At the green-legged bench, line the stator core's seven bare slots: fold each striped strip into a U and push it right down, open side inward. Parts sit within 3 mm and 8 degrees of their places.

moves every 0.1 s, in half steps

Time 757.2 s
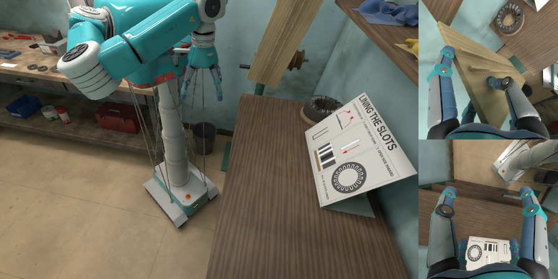C545 R498582385500600500572500569126t500427623i572500623m500572623r428500623e438555352 L598540534552585498482509402003t500504622i575500622m500488623r416500618e529524587

hold
L497496500
L497498500
L497502500
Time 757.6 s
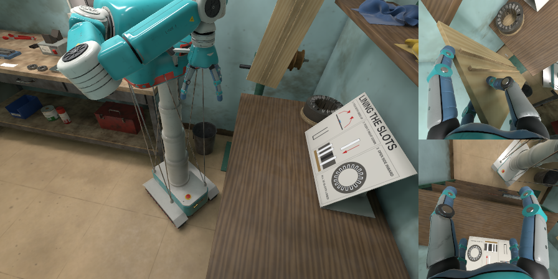C545 R498582385500600500572500569126t500427623i572500623m500572623r428500623e438555352 L598541534552585498482509402003t500504622i575500622m500488623r416500618e529524587

L497506500500500500500
L500510500
L502514501
L502520501
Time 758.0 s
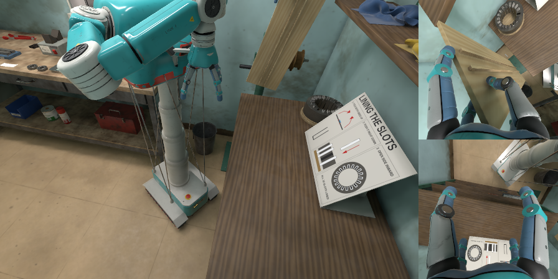C545 R498582385500600500572500569126t500427623i572500623m500572623r428500623e438555352 L599545534552585498482509402003t500504622i575500622m500488623r416500618e528524588

L503522500
L504526498
L504530498
L507534498
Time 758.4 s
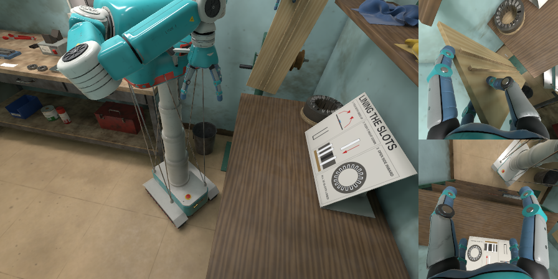C545 R498582385500600500572500569126t500427623i572500623m500572623r428500623e438555352 L600552533552585498482509402003t500504622i575500622m500488623r416500618e527524588

L508536499e503508503
L511540499
L513540497
L513538497499502502500
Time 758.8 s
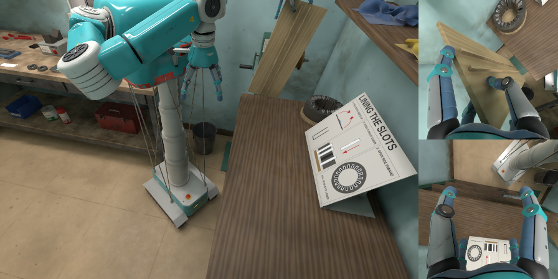C545 R498582385500600500572500569126t500427623i572500623m500572623r428500623e438555352 L604562533552585498482509402003t500504622i575500622m500488623r416500618e528525588

L511538499
L513538500
L514538499498500499500
L515538497498502499500
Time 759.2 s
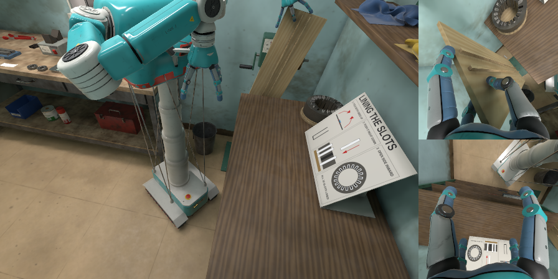C545 R498582385501600500572500569126t500427623i572500623m500572623r428500623e438555352 L607570532552586497482508402003t500504622i575500622m500488623r416500618e530525587

L515538497
L515536497
L515536497
L515538497
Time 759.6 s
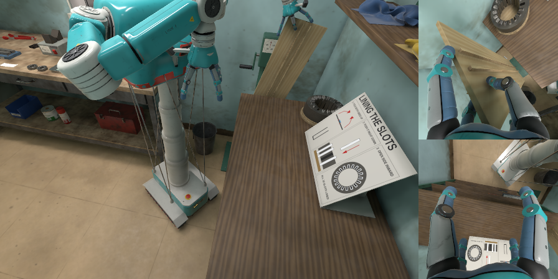C545 R498582385501600500572500569126t500427623i572500623m500572623r428500623e438555352 L612581531552586496481507402003t500504622i575500622m500488623r416500618e534525586

L517538498
L517536498
L517536496
L518536494
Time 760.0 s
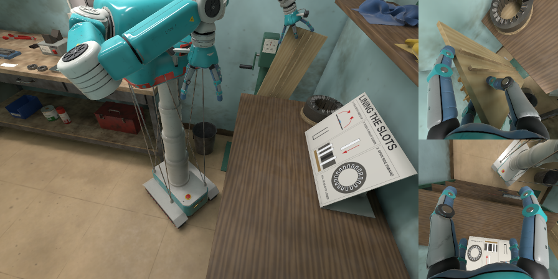C545 R498582385501600500572500569126t500427623i572500623m500572623r428500623e438555352 L616591530552586496481508402003t500504622i575500622m500488623r416500618e540525583

L518536497
L520534498
L521534497
L519534495
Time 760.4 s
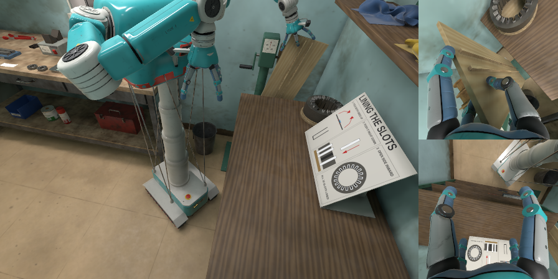C545 R498582385501600500572500569126t500427623i572500623m500572623r428500623e438555352 L621600529552586496481507402003t500504622i575500622m500488623r416500618e546527581

L521534497
L521534497
L522534495
L522532495
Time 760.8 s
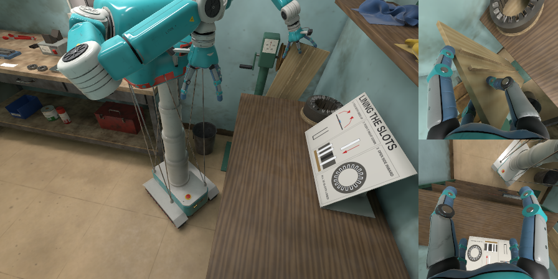C545 R498582385501600500572500569126t500427623i572500623m500572623r428500623e438555352 L627609528552586496481507402003t500504622i575500622m500488623r416500618e553530577

L518528497
L517524496
L515522497498500499500
L514518499
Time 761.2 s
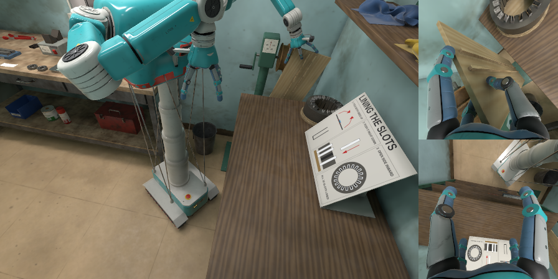C545 R498582385501600500572500569126t500427623i572500623m500572623r428500623e438555352 L631616527552585496481507402003t500504622i575500622m500488623r416500618e558533574

L511516499
L508512499
L507508498
L506504499
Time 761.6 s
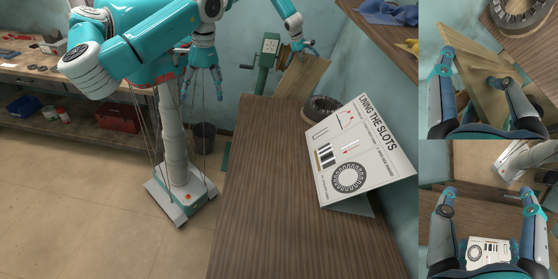C545 R498582385500600500572500569126t500427623i572500623m500572623r428500623e438555352 L634620527552585496481507402003t500504622i575500622m500488623r416500618e561535572

L503500500
L500498500m500536468
hold
hold
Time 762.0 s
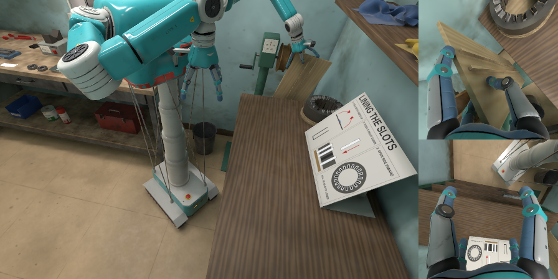C545 R498582385500600500572500569126t500427623i572500623m500572623r428500623e438555352 L635621527552585496481507402003t500504622i575500622m500488623r416500618e562536571

hold
hold
hold
hold
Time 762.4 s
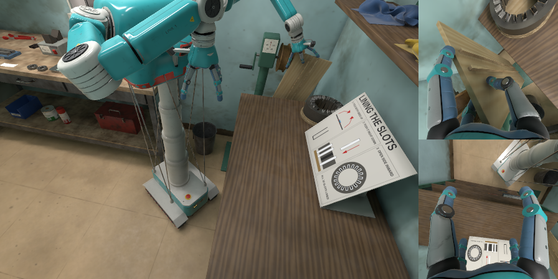C545 R498582385500600500572500569126t500427623i572500623m500572623r428500623e438555352 L635621527552585496481507402003t500504622i575500622m500488623r416500618e562536571

L499490502
hold
L497492500
hold
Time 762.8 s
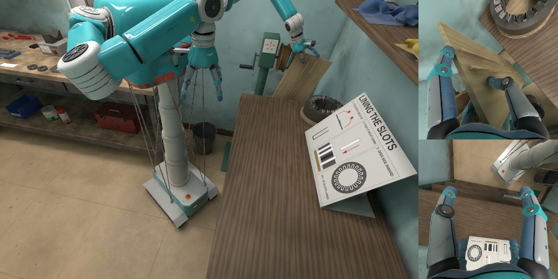C545 R498582385500600500572500569126t500427623i572500623m500572623r428500623e438555352 L635620527552585496481507402003t500504622i575500622m500488623r416500618e562536571

hold
hold
hold
L497492500
L498492499501502498500
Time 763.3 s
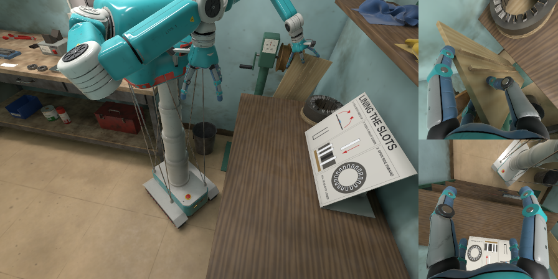C545 R498582385500600500572500569126t500427623i572500623m500572623r428500623e438555352 L635620527552585496481507402003t500504622i575500622m500488623r416500618e562536571

L501492496
L499492494503502500500
L499492494
L499492494501502498500
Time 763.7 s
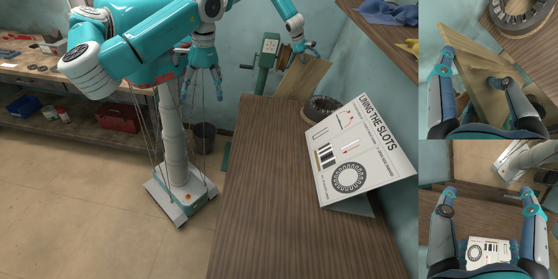C545 R498582385500600500572500569126t500427623i572500623m500572623r428500623e438555352 L635620526552585496479508402003t500504622i575500622m500488623r416500618e563536571

L501494493501504498500
L499494492
L498496490501502498500
L496496492501502498500e504504498
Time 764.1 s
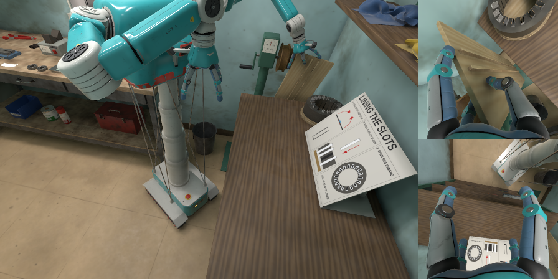C545 R498582385500600500572500569126t500427623i572500623m500572623r428500623e438555352 L636621524553585496478509403003t500504622i575500622m500488623r416500618e564537570

L496496492502502501500e503506500
L497496495502502501500e503506500
L495498496500502500500t500479484m500536467e502504501
L495498496e500504503
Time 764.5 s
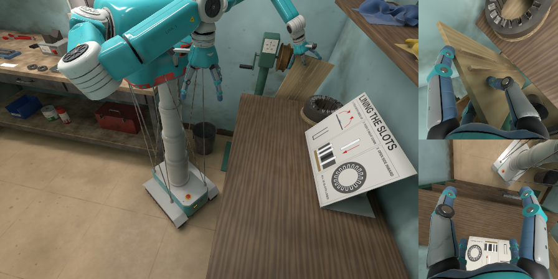C545 R498582385500600500572500569126t500427623i572500623m500572623r428500623e438555352 L636621522552585495476509403003t500504622i575500622m500488623r416500618e565538569

L494496495e500522510
L494496498500500500500e495520512
L493496502e494520513
L493492502497500500500e493514512
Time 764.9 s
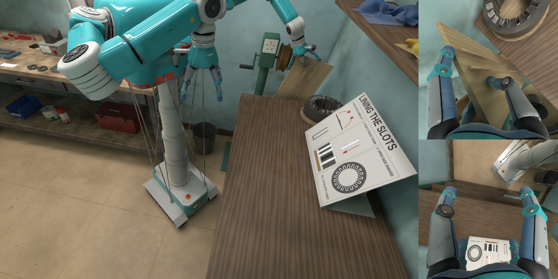C545 R498582385500600500572500569126t500427623i572500623m500572623r428500623e438555352 L635623522551586495476509403003t500505622i575500622m500488623r416500618e564541571

L495488503e493510512
L493490505498498499500e495510509
L498488506498496499500e495502506
L496488507e495504506
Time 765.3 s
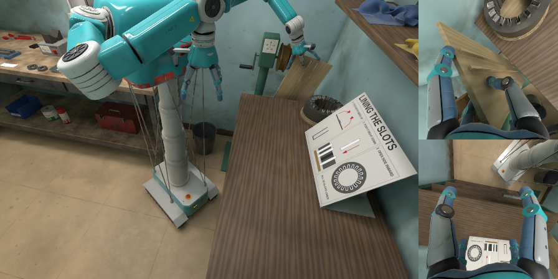C545 R498582385500600500572500569126t500427623i572500623m500572623r428500623e438555352 L634622523551586495477508403003t500505622i575500622m500488623r416500618e563543573

L498486509498498499500e494502508
L497486510e494502508
L497486510500498500500
L497488510500496500500e496502505
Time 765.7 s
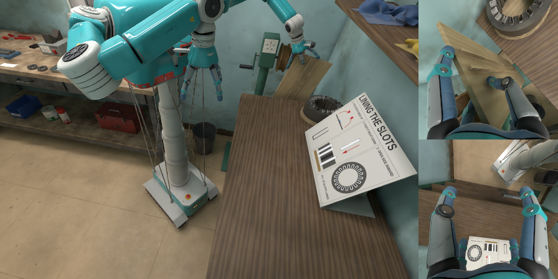C545 R498582385500600500572500569126t500427623i572500623m500572623r428500623e438555352 L634621525551586495478507403003t500505622i575500622m500488623r416500618e561543575

L499488507e495504506
L498490509e496504505
L499488507500498497500e497500503
L499488504e499500502
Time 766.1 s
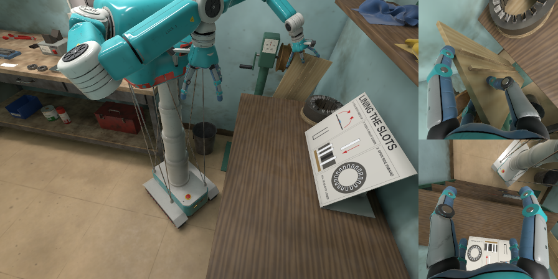C545 R498582385500600500572500569126t500427623i572500623m500572623r428500623e438555352 L635620527552585496481507402003t500505622i575500622m500488623r416500618e560544576

L496492502e500500500
hold
hold
hold
